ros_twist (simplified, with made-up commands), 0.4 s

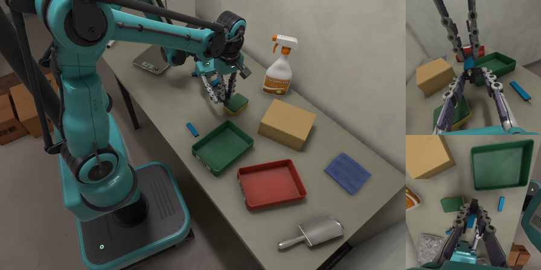R 499 -39 919, 2 0 -100, -100 0 -2, 17. L 499 -3 869, -1 -97 -26, -100 1 0, 40. Camera 160 -622 1583, 23 54 -81, 92 -40 -1

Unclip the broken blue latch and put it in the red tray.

right_twist: {linear: {x: 0.000, y: 0.000, z: 0.003}, angular: {x: 0.00, y: 0.00, z: 0.00}}
right_gripper: {position: 0.000}
left_twist: {linear: {x: 0.000, y: 0.000, z: 0.000}, angular: {x: 0.00, y: 0.00, z: 0.00}}
left_gripper: {position: 0.030}
